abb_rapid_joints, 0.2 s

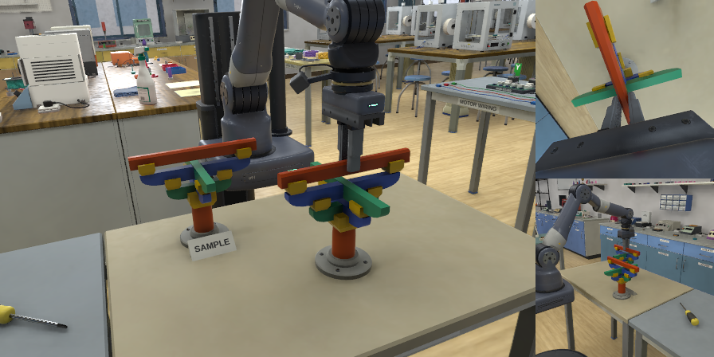R joints 0 41 64 0 76 90, 592 -1 198, 0 0 -100, -100 0 0, 15. Torso joints 483. Base. Camera 1136 -363 435, -86 34 -38, 38 92 -4
MoveAbsJ [0.2,40.6,63.6,0.0,76.0,90.0], vmax, fine, tool0;
g_MoveTo 15.0;
Set_torso [482.5];
Set_base [0.0,0.0,0.0];

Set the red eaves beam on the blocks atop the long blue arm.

MoveAbsJ [0.2,41.0,64.4,-0.1,75.0,89.6], vmax, fine, tool0;
g_MoveTo 0.4;
Set_base [0.0,-0.1,0.0];
